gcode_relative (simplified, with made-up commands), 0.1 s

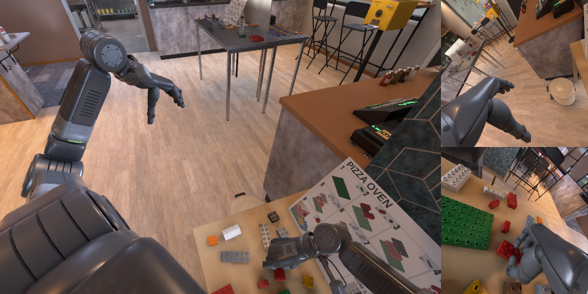R 317 42 15, 1 0 -100, -64 77 -1, 9, tips 17 29 107, 18 61 108, 6 43 73, -10 40 66, -21 39 59. L 337 509 390, 0 0 -100, -100 0 0, 96, tips 15 12 123, 21 -106 124, 4 -106 125, -13 -107 122, -28 -104 102. Base. Head 40 43. Camera 59 57 721, 55 47 -69, 65 -76 -1

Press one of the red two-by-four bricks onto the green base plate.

T1 G91 G1 X-0.1 Y0.2 Z2.2 A0.0 B0.0 C0.0 S0.0
T1 M100 (index) 0.5 -1.0 -0.6
